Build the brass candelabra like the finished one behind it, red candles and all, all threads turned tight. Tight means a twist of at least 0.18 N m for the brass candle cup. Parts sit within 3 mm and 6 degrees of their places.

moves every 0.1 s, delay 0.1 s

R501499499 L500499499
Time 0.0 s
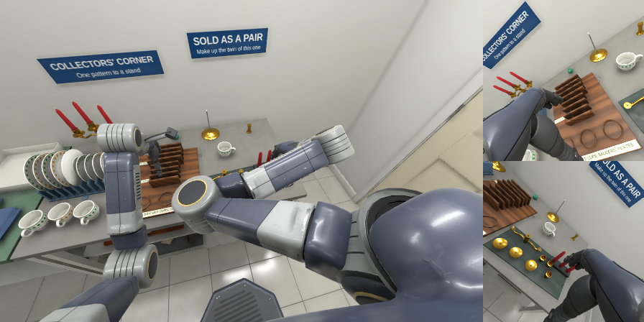C549 R532616342500600500465500594096t515488623i521606624m504606625r487607622l472604602e478582291 L425617351500600500535500406096t515512623i521394624m504394625r487393622l472396602e434617269 E479549

R504499500
R510500503
R517500506
R524500508
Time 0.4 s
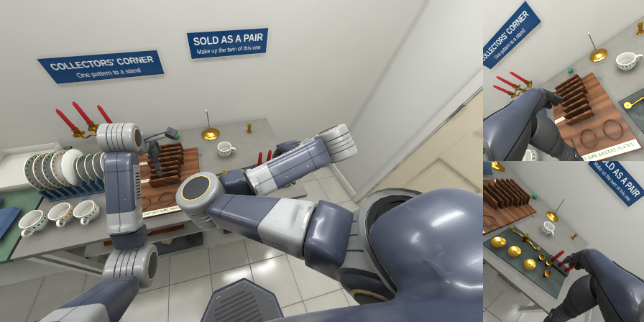C549 R535616343500600500465500594096t515488623i521606624m504606625r487607622l472604602e479582294 L425616352500600500535500406096t515512623i521394624m504394625r487393622l472396602e434617270 E479549

R523500507
R518500505
R510499502
R504499500
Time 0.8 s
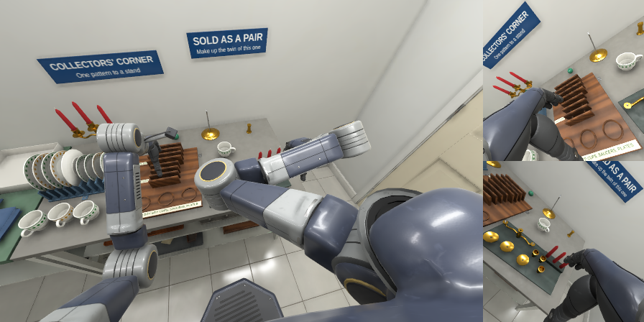C549 R544616346500600500465500594096t515488623i521606624m504606625r487607622l472604602e486582304 L424616351500600500535500406096t515512623i521394624m504394625r487393622l472396602e434617269 E479549

hold
hold
hold
L501500499
hold
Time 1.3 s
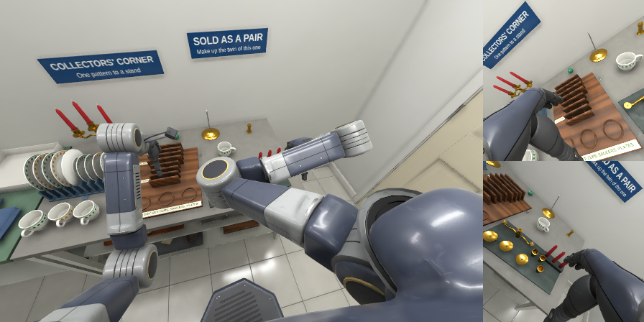C549 R544616347500600500465500594096t515488623i521606624m504606625r487607622l472604602e487583305 L424616351500600500535500406096t515512623i521394624m504394625r487393622l472396602e434617270 E479549

R500499498e498496500
hold
hold
hold
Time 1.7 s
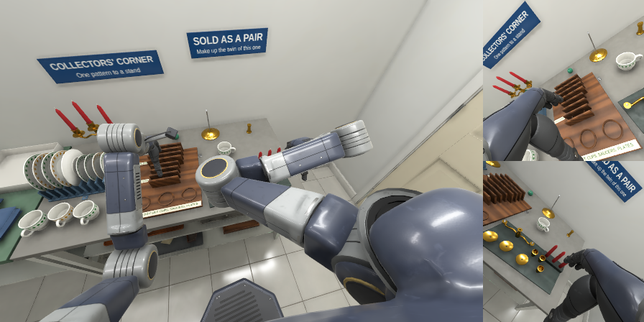C549 R544616346500600500465500594096t515488623i521606624m504606625r487607622l472604602e486581305 L425616351500600500535500406096t515512623i521394624m504394625r487393622l472396602e434617269 E479549

hold
B501501495
B504501487
B507502477
B509503469
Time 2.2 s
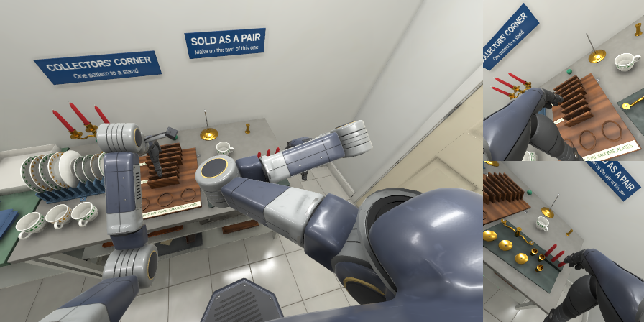C549 R544616347500600500465500594096t515488623i521606624m504606625r487607622l472604602e486581306 L425616352500600500535500406096t515512623i521394624m504394625r487393622l472396602e434617270 E479549

B511504461
B514505454
R501499498 B516506447
B517506441
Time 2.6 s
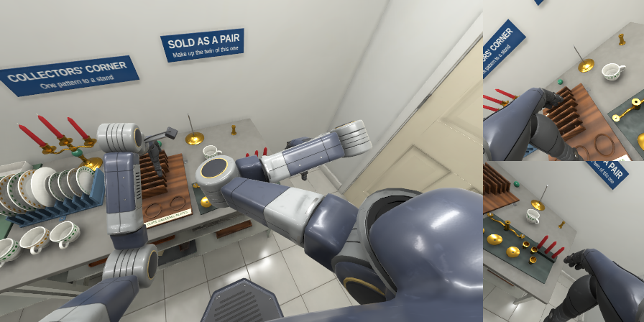C549 R544616347500600500465500594096t515488623i521606624m504606625r487607622l472604602e486581305 L425616352500600500535500406096t515512623i521394624m504394625r487393622l472396602e434617270 E479549

B519506435
B521506429
B522507425
B522507423
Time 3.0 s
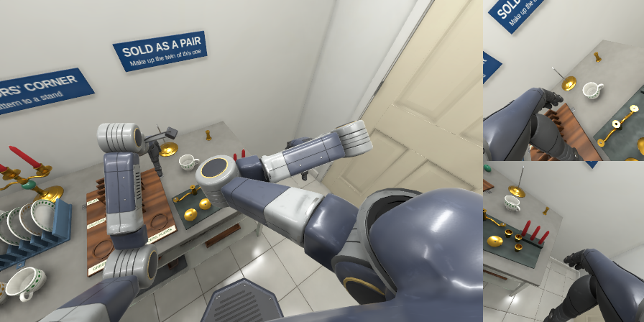C549 R544616347500600500465500594096t515488623i521606624m504606625r487607622l472604602e487581306 L425616352500600500535500406096t515512623i521394624m504394625r487393622l472396602e434617270 E479549

B523507421
B524507419
B524508419
B523508419
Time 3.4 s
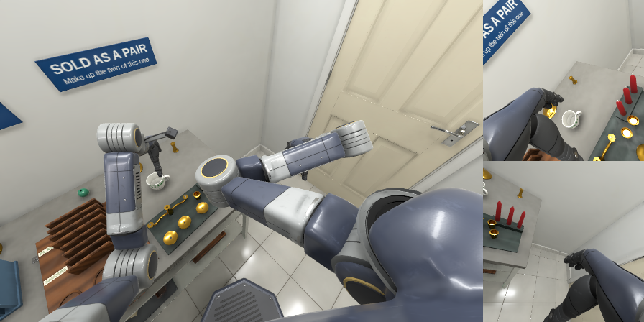C549 R544616346500600500465500594096t515488623i521606624m504606625r487607622l472604602e487581306 L425616352500600500535500406096t515512623i521394624m504394625r487393622l472396602e434617270 E479549

B523507421
B522507424
B521507428
B520506432
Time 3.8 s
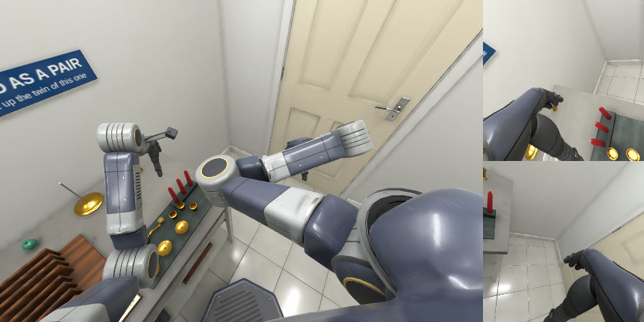C549 R544616346500600500465500594096t515488623i521606624m504606625r487607622l472604602e487581305 L425616351500600500535500406096t515512623i521394624m504394625r487393622l472396602e434617269 E479549

B519506437
B517506443
B514505449
B512504457
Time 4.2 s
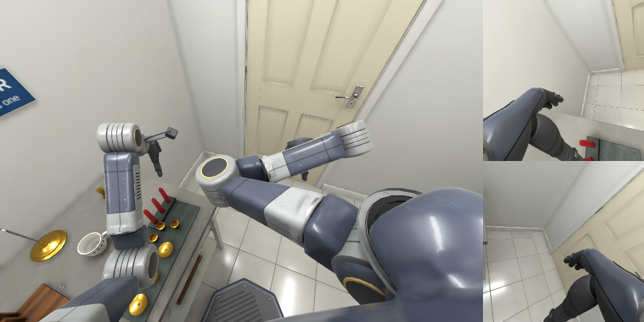C550 R544616346500600500465500594096t515488623i521606624m504606625r487607622l472604602e486581305 L425616351500600500535500406096t515512623i521394624m504394625r487393622l472396602e434617269 E479549

B510504465
B508503473
B505502481
B503501490
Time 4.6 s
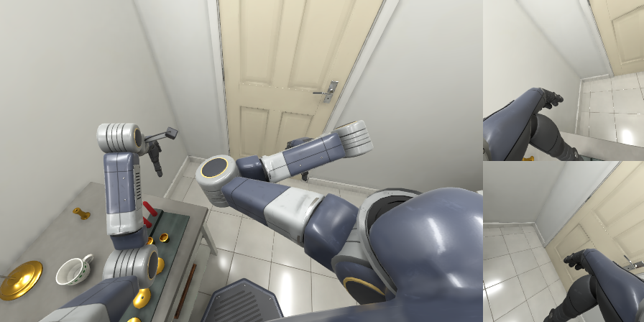C549 R544616346500600500465500594096t515488623i521606624m504606625r487607622l472604602e486581305 L425616351500600500535500406096t515512623i521394624m504394625r487393622l472396602e434617269 E479549

hold
hold
hold
hold
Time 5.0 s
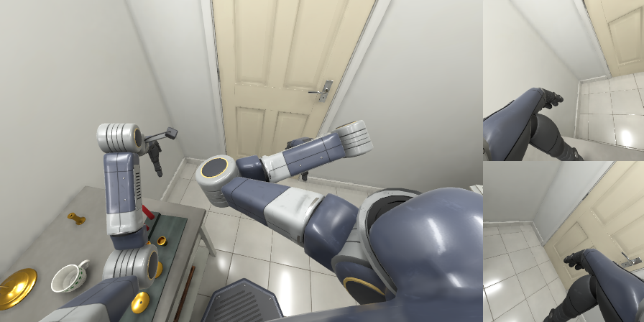C549 R544616346500600500465500594096t515488623i521606624m504606625r487607622l472604602e486581305 L425616351500600500535500406096t515512623i521394624m504394625r487393622l472396602e434617269 E479549

hold
L500500499
R500504499e500504500 L500504499e500504501
R500511498e500512500 L500510499e500511501
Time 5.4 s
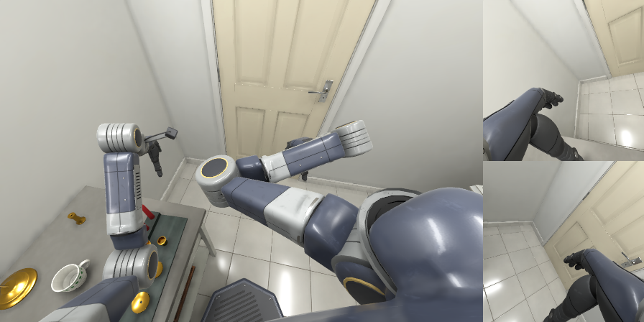C549 R544616346500600500465500594096t515488623i521606624m504606625r487607622l472604602e486581305 L425617351500600500535500406096t515512623i521394624m504394625r487393622l472396602e434617269 E479549

R500518499e500519499 L501518498e500518501
R500523499e500523499 L501523499e500522499
R500526499e500524498 L500526499e500523498
R501524499e500523499 L500524499e500522498
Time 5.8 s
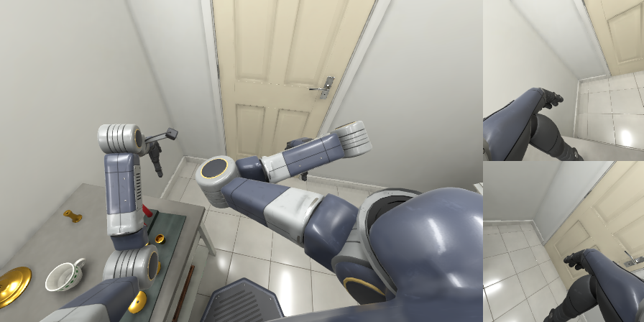C549 R544617346500600500465500594096t515488623i521606624m504606625r487607622l472604602e486582305 L425617352500600500535500406096t515512623i521394624m504394625r487393622l472396602e434618269 E479549

R501520498e500521500 L500520498e500520500
R500519498e500520500 L500519498e500519501
R500519499e499520499 L500519499e500520501
R500519499e500520500 L500519499e499520501
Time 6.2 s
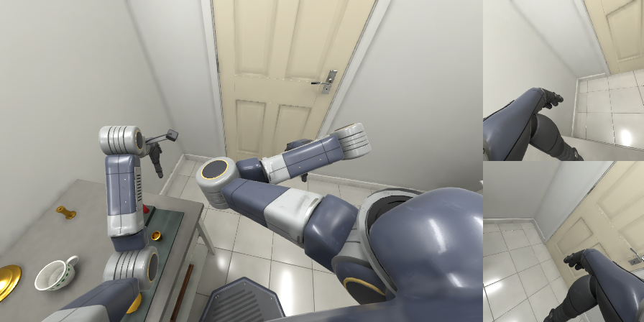C549 R544618346500600500465500594096t515488623i521606624m504606625r487607622l472604602e486582305 L425618351500600500535500406096t515512623i521394624m504394625r487393622l472396602e434618269 E479549

R500516499e500519501 L500517499e499519503
R500511499e500515502 L500511499e499515504
hold
hold
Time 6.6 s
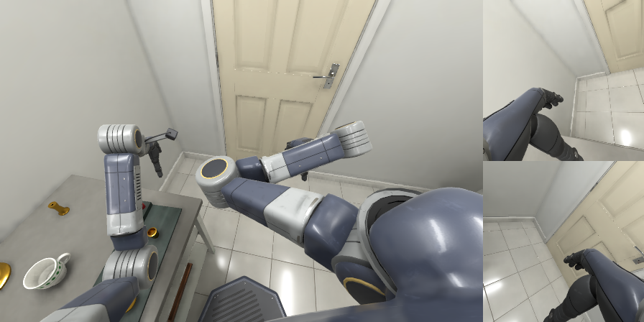C549 R544616346500600500465500594096t515488623i521606624m504606625r487607622l472604602e486581305 L424617351500600500535500406096t515512623i521394624m504394625r487393622l472396602e434617269 E479549

hold
hold
hold
E503500
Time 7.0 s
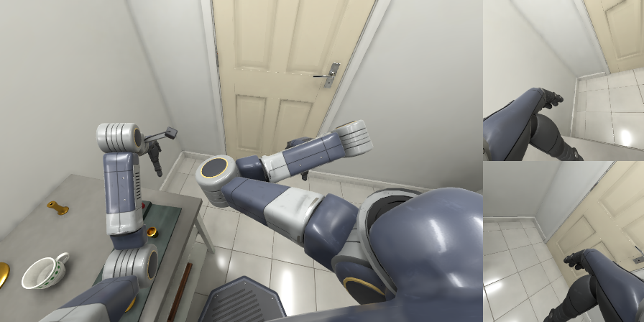C549 R544616346500600500465500594096t515488623i521606624m504606625r487607622l472604602e486581306 L425616351500600500535500406096t515512623i521394624m504394625r487393622l472396602e434617270 E479549

E519499
E546498
E578497
E608495
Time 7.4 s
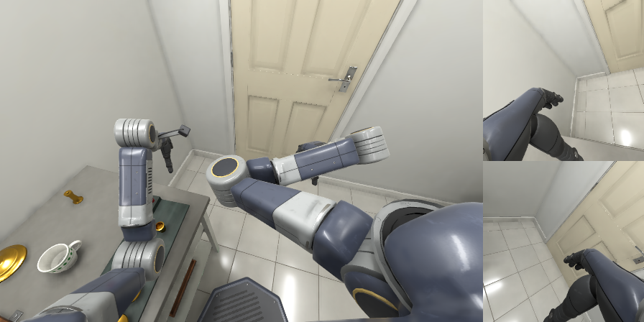C549 R557616340500600500476500597096t515488623i521606624m504606625r487607622l472604602e495581306 L438616359500600500524500403096t515512623i521394624m504394625r487393622l472396602e439617276 E485549

E632494
E647493
E652493
E646494
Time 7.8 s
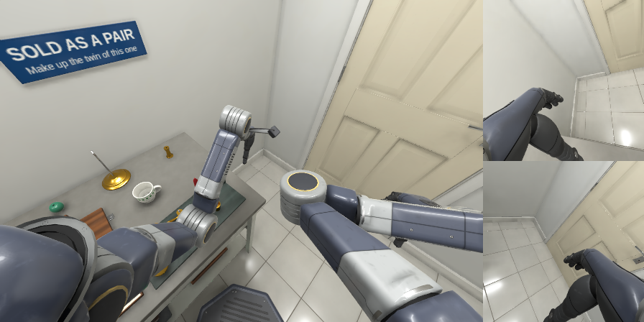C548 R606616291500600500532500595096t515488623i521606624m504606625r487607622l472604602e535582295 L516617370500600500468500405096t515512623i521394624m504394625r487393622l472396602e472618300 E518548

E631495
E606496
E574497
hold
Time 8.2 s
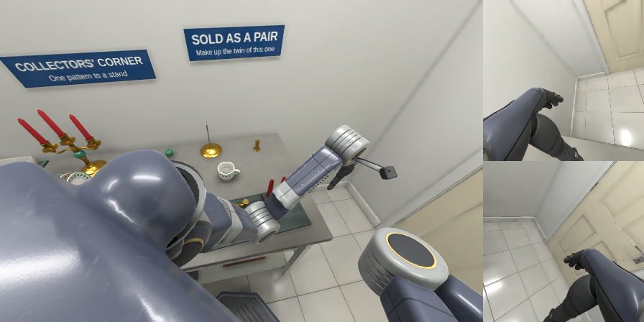C546 R621617224500600500577500564096t515488623i521606624m504606625r487607622l472604602e563582265 L586617339500600500423500436096t515512623i521394624m504394625r487393622l472396602e512618303 E550546

hold
hold
hold
hold
hold
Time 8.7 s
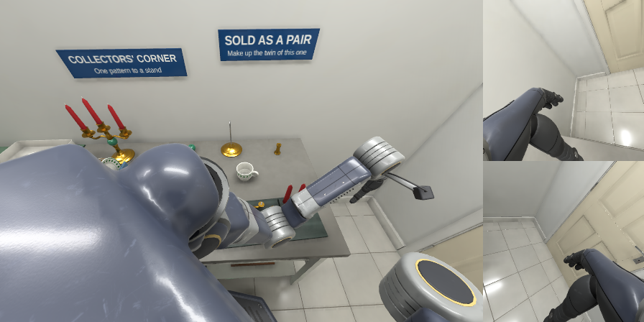C546 R620617212500600500582500557096t515488623i521606624m504606625r487607622l472604602e566582259 L596617330500600500417500444096t515512623i521394624m504394625r487393622l472396602e519618301 E555546

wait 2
Li501500500r500505501
Lm501500500r500528499l501515506
Li502500500m502500500r501560478l505546502
Lr502560452l507564478
Lr504537447l506549454
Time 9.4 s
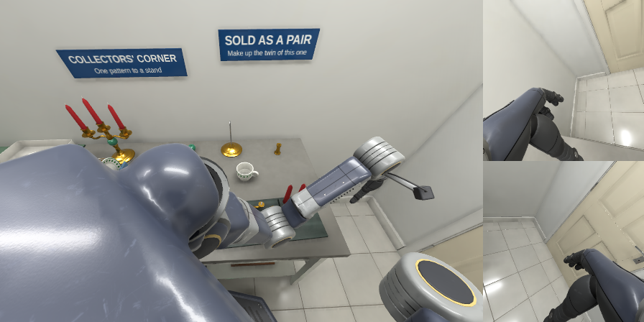C546 R620617212500600500582500557096t515488623i521606624m504606625r487607622l472604602e566582259 L596617330500600500417500444096t515512623i523395624m505394625r486439613l474426609e519618301 E555546

Ll503521458
Lr500500487l500501478
Ll500499493
L497500503500499500500t500494501i501510501m500507500r500500499l501499496
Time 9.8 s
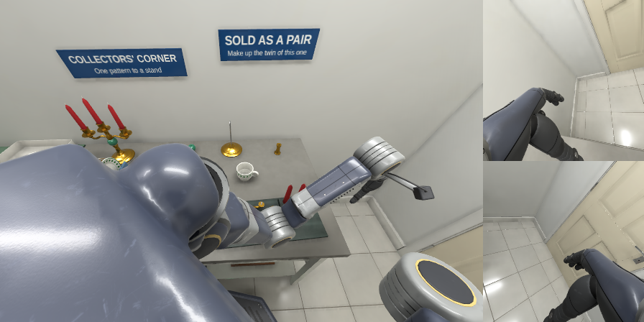C546 R620617212500600500583500557096t515488623i521606624m504606625r487607622l472604602e566582259 L596617330500600500417500444096t515512623i523394624m506394625r490460567l478461563e519618301 E555546

L493501512500497500500t500488501i501515501m500512500r500500499l501500497
L487503523500495500500i500514501m500512500
L481504534500493500500t500487500i500511500m500512500
L477506541500491500500t500487500i500512500m500512500
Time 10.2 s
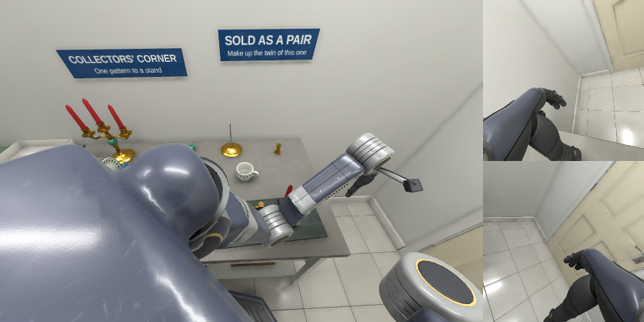C546 R620617212500600500583500556096t515488623i521606624m504606625r487607622l472604602e566582259 L593619337500600500421500439078t515501624i524409626m506406625r490460566l479461560e518619302 E555546

L475507544500491500500t500486500i500511500m500512500
L475508545500492500500t500487500i500510500m500512500
L476508544500493500500t500496500i500505500m500505500
L476509544501493500500t500497500m500505500
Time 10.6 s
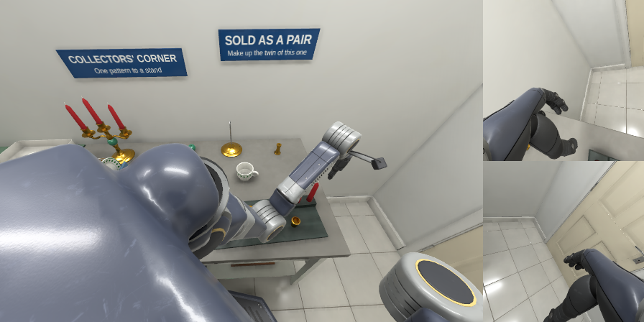C546 R620617212500600500583500557096t515488623i521606624m504606625r487607622l472604602e567582259 L583622357500600499429499429049t515485624i524422626m506420625r490460566l479461560e514620306 E555546

L477510544501494500500t500501500i500501500m500501500
L477512544500495500500t500492499i499505499m500505499r500499499l500500499
L477512543500495500500t499500500i500501500m500501500r500499500l501500500
L476513543501494500500t500491499i500504499m500505499r500500499l500500499
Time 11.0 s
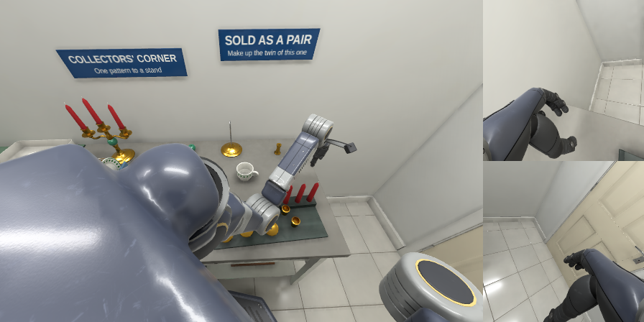C546 R620617212500600500583500557096t515488623i521606624m504606625r487607622l472604602e567582259 L573627376499600499436499424042t515482624i523426625m506424625r490460566l479461559e511619311 E555546

L476513543501493499500t500501500i500497500m500499500r500500501l500500501
L477513543501492499500i500498500
L477513542501491500500
L476513542501490500500
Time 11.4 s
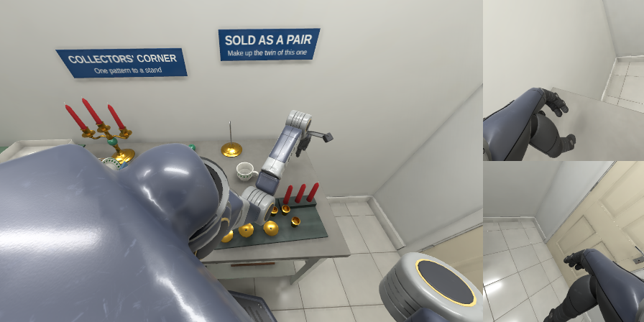C546 R620617212500600500583500557096t515488623i521606624m504606625r487607622l472604602e567582259 L563633396500600499444500417042t515481624i523424625m506424625r490460566l478461560e508617317 E555546

L476513542501490500500
L477513541500489500500
L478513540500489500500
L480511536501490500500
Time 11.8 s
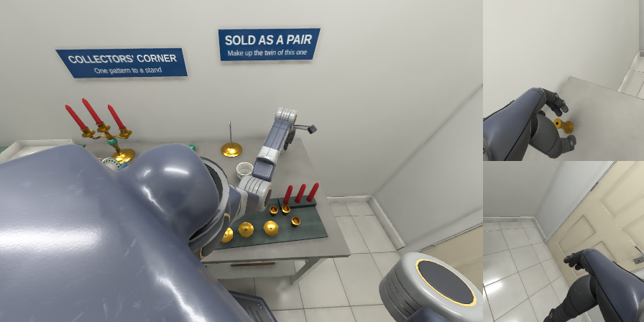C546 R620617212500600500583500557096t515488623i521606624m504606625r487607622l472604602e567582258 L553639415500600499458499409043t515482624i523424625m506424625r490460566l478461560e507612325 E555546

L485508526501492500500
L490504516501495500500
L496501506
hold
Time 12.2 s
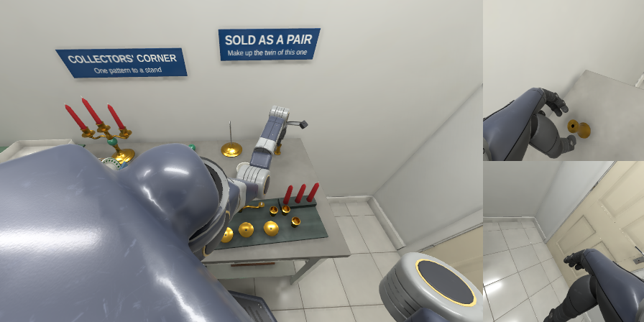C546 R620617212500600500583500557096t515488623i521606624m504606625r487607622l472604602e567582258 L547643425500600499467499405043t515482624i523424625m506423625r490460566l478461560e506606331 E555546

hold
hold
hold
R500500498 L499498498
hold
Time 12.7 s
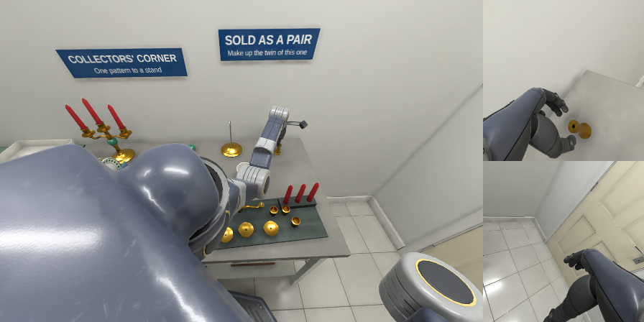C546 R620617212500600500583500556096t515488623i521606624m504606625r487607622l472604602e567582258 L547643425500600500467500405043t515482624i523424625m506423625r490460566l478461560e506606331 E555546

hold
L501507498
L501516498
L501519498
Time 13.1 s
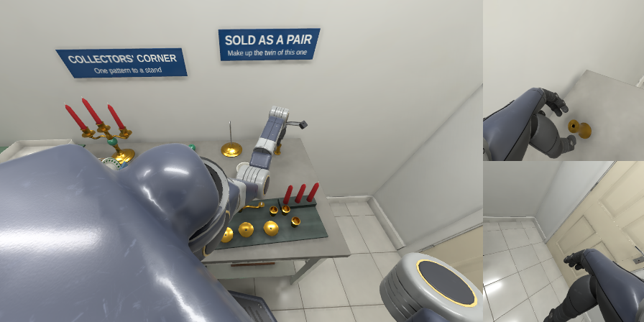C546 R620617212500600500582500557096t515488623i521606624m504606625r487607622l472604602e567582258 L547644425500600500467500405043t515482624i523424625m506423625r490460566l478461560e506607331 E555546

L500516498
L499509498
hold
hold
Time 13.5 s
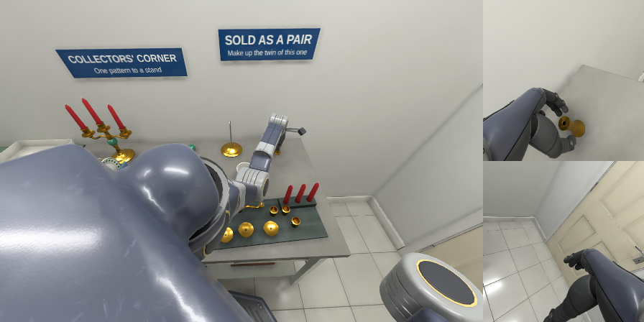C546 R620617212500600500583500557096t515488623i521606624m504606625r487607622l472604602e567582258 L548651425500600500467500406043t515482624i523424625m506423625r490460566l478461560e505608330 E555546

hold
Lt500496500i500505500m500504500
hold
Lm500504500
Lt500497500i500504500m500504500
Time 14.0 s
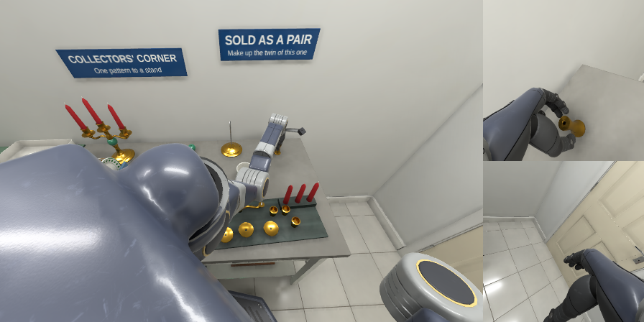C546 R620617212500600500583500556096t515488623i521606624m504606625r487607622l472604602e567582258 L548651425500600500467500405036t515479624i523428625m506427625r490460566l478461560e505608330 E555546

Lt500497500i500504500m501504500
Li500504500m501504500
Lt500497500i500504500m500504500
Lt500497500i500504500m500504500
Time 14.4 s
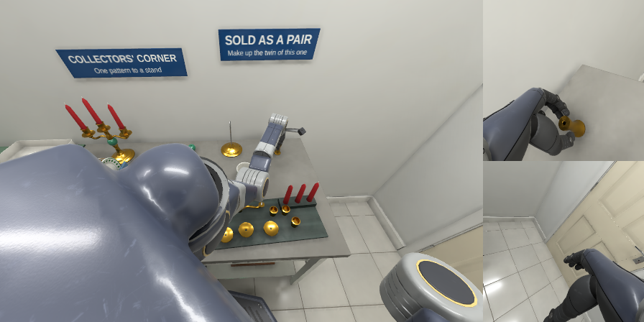C546 R620617212500600500583500557096t515488623i521606624m504606625r487607622l472604602e567582258 L548651425500600500467500405029t515476624i523433625m507431625r490460566l478461560e505608330 E555546

Li500504500m500504500
Lt500497500i500505500m500504500
Lt500497500i500505500m500504500
Lt500497500i500505500m500504500
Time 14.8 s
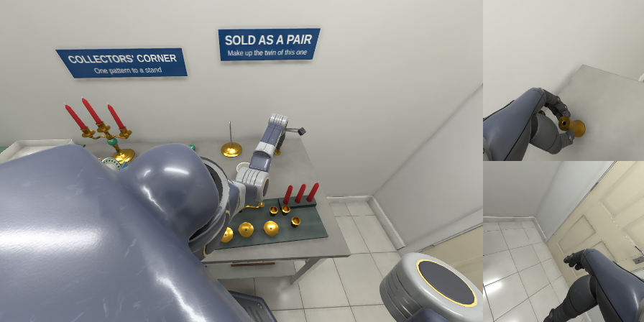C546 R620617212500600500583500557096t515488623i521606624m504606625r487607622l472604602e567582258 L548651425500600500467500405021t515473624i524438625m506436625r490460566l478461560e505608330 E555546

Lt500497500i500503500m500504500
Lt500496501i500499500m500504501
Lt500501500m500504500
Lt500499500i500502500m500501500
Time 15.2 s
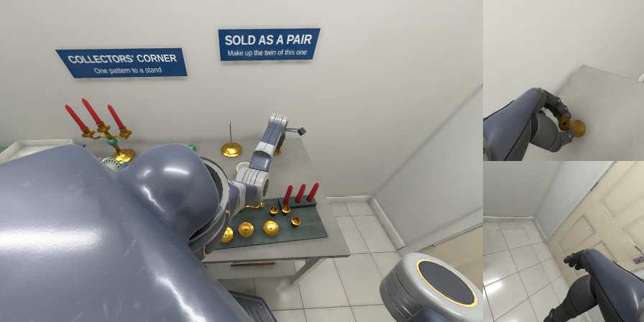C546 R620617212500600500583500557096t515488623i521606624m504606625r487607622l472604602e567582258 L548651425500600500467500405016t515471625i524439626m506440626r490460566l478461560e505608330 E555546

Lt500495498i499505499m500502498r500500499l500500499
Lt500490497i499507498m500503498r500500497l501500497
L498494499t500492498i499504498m500502498
L494485499t501492498i500504499m500503499r500500497
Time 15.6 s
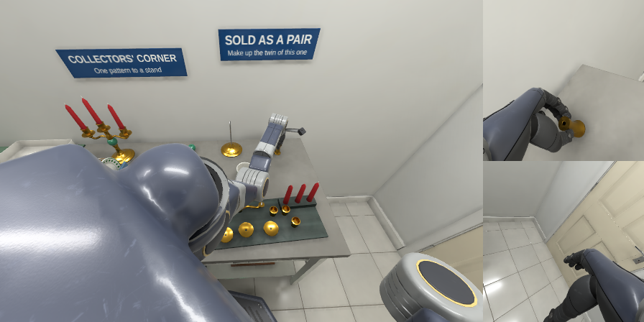C546 R620617212500600500583500556096t515488623i521606624m504606625r487607622l472604602e567582258 L548651425500600500467500406014t515470624i524441626m507441625r490460565l479461558e505608330 E555546

L485475500501498500500r500500497l501500497
L474469501i499505499r500500497
L466466502500498500500t501491498m499504498r500500497
L463465502499497500500t501490498i499506498r500500497l500500498
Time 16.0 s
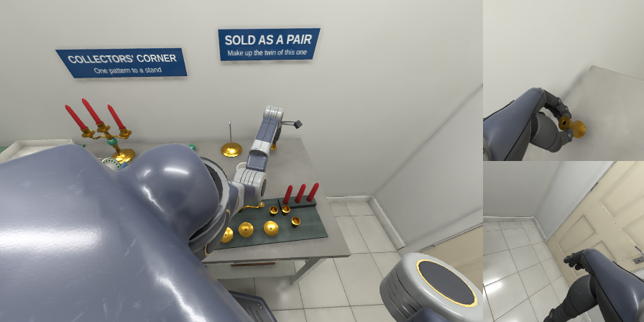C546 R620617212500600500583500557096t515488623i521606624m504606625r487607622l472604602e567582258 L539641426500600501469500405014t515470624i524441626m507441625r490460561l479461555e504609330 E555546

L463465502500497500500t501489497m499505498l500500498
L463465502500497500500t501489497i499507498r500499497l500500498
R500500498 L463465502500497500500l500499498
L463465502500496500500
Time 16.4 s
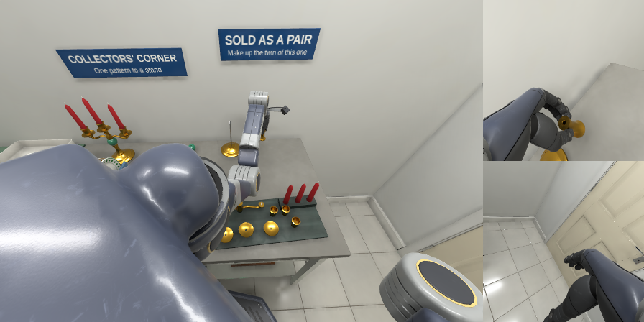C546 R620617212500600500583500556096t515488623i521606624m504606625r487607622l472604602e567582258 L523626427500600500474500403013t515469624i524441626m506441625r490460558l479461553e500608333 E555546

L463465502500496500500
L463465503500496500500r499499499l500499499
L463465504499494500500
L463466505499493500500
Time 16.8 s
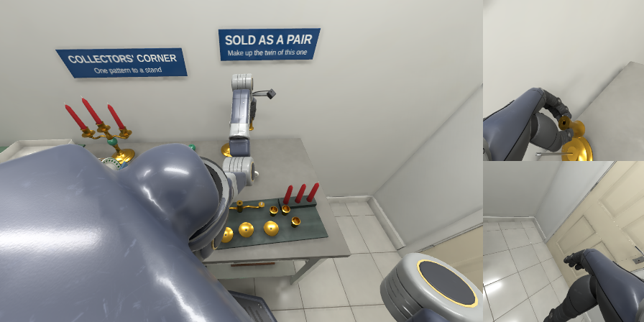C546 R620617212500600500582500557096t515488623i521606624m504606625r487607622l472604602e567582258 L507612429500600500480500402013t515469624i524441626m506441625r490459557l479459552e495603339 E555546

L463469504500490500500r500499499l500499499
L460476502500487501500
L463485499500487501500
L472495497500488500500
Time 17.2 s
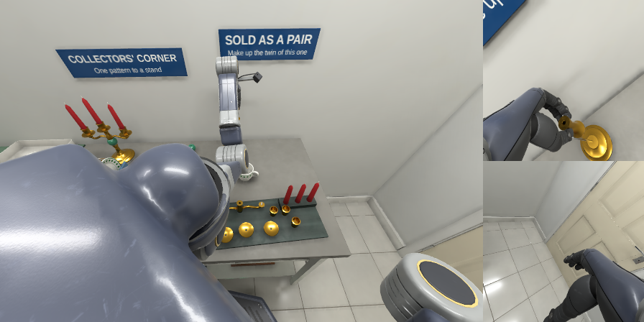C546 R620617212500600500582500557096t515488623i521606624m504606625r487607622l472604602e567583258 L490600431500600500497500400013t515469624i524441626m506441625r490458556l478458551e491596344 E555546

L484501496500492500500
L493501497
hold
L500498498
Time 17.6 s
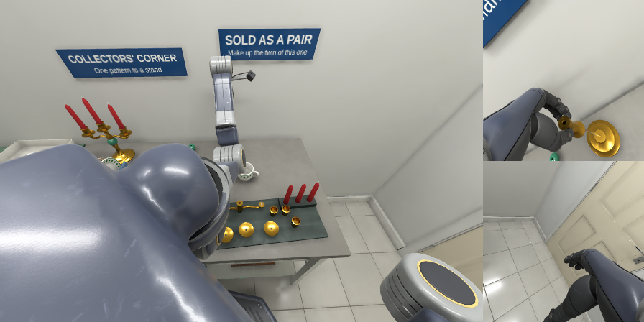C546 R620617212500600500583500557096t515488623i521606624m504606625r487607622l472604602e567583258 L484601431500600499506499400013t515469624i524441626m506441625r490458556l478458550e489597344 E555546

hold
L500501498501500499500
L501505498503500498500
L501508497504500498500
L500508497
